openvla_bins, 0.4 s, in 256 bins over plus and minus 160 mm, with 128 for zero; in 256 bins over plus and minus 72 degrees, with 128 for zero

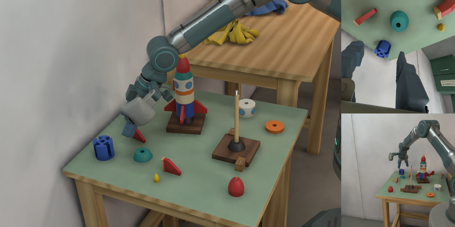R -118 50 1267, -39 81 44, 14 52 -84, 75. Base. Camera 823, -7 -84 -54

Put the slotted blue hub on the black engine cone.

98 136 151 126 115 123 213 128 128 128
